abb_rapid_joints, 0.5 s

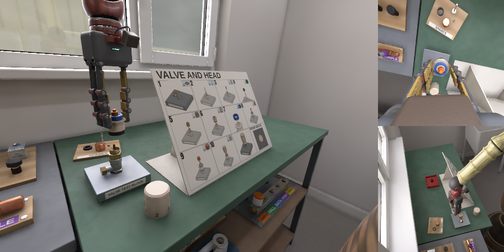R joints 23 24 28 86 0 42 -17, 583 -237 931, -1 1 -100, -11 -99 0, 45. Torso joints 249. Base. Camera 241 48 1046, 42 -85 -31, -89 -45 4
MoveAbsJ [23.5,24.1,27.8,86.2,0.2,42.4,-17.1], vmax, fine, tool0;
g_MoveTo 44.9;
Set_torso [249.4];
Set_base [0.0,0.0,0.0];

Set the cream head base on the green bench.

MoveAbsJ [30.7,37.3,23.7,71.9,0.1,47.1,31.1], vmax, fine, tool0;
g_MoveTo 35.1;
